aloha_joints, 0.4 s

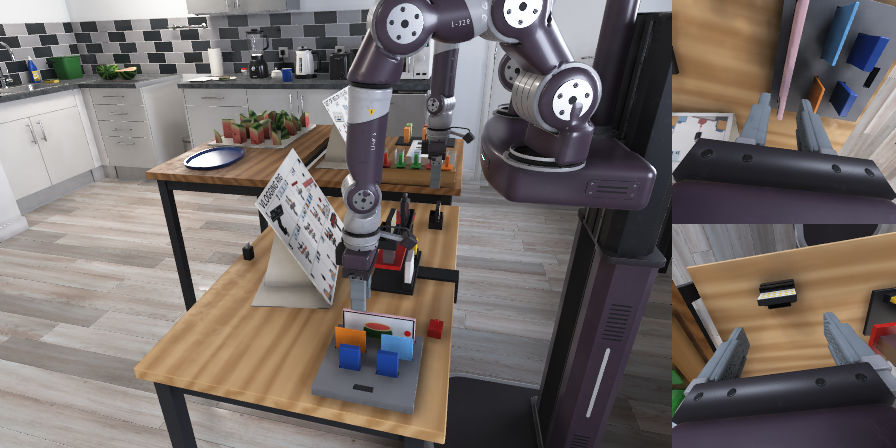R joints 27 5 69 103 5 3 -35, 259 -291 159, 0 1 -100, -4 100 1, 91. L joints 18 36 47 91 2 5 -20, 362 287 107, 1 0 -100, 0 100 0, 34. Torso joints 801. Base. Camera 205 971 607, 26 -86 -43, -96 -27 -3
[0.316, 0.626, 0.828, 1.596, 0.028, 0.081, -0.342, 0.36, 0.478, 0.091, 1.208, 1.796, 0.093, 0.050, -0.611, 0.97, 0.801, 0.000, 0.000, 0.000]

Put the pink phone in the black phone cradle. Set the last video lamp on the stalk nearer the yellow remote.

[0.318, 0.624, 0.828, 1.598, 0.025, 0.079, -0.341, 0.36, 0.548, 0.316, 1.258, 1.669, 0.000, -0.105, -0.543, 0.97, 0.801, 0.000, 0.000, 0.000]
